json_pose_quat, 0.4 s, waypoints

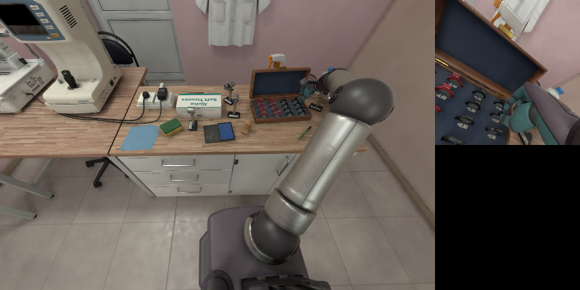R 669 -324 74, 9 -1 -100, 99 -9 9, 2, tips 15 34 125, 16 59 125, 7 43 74, -10 40 66, -22 39 59. Base. Head -3 54. Camera 15 148 606, 58 -3 -81, -5 -100 0
{"arm": {"position": [0.669, -0.324, 0.074], "rotation": [0.034, 0.737, 0.674, 0.032], "gripper": 0.002, "thumb": [0.015, 0.034, 0.125], "index": [0.016, 0.059, 0.125], "middle": [0.007, 0.043, 0.074], "ring": [-0.010, 0.040, 0.066], "little": [-0.022, 0.039, 0.059]}, "base": [0.000, 0.000, 0.000], "head": [-0.052, 0.950]}

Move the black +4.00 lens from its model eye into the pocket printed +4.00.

{"arm": {"position": [0.640, -0.342, 0.188], "rotation": [0.018, 0.720, 0.693, 0.018], "thumb": [0.015, 0.035, 0.125], "index": [0.015, 0.060, 0.126], "ring": [-0.010, 0.040, 0.065], "little": [-0.021, 0.039, 0.059]}}
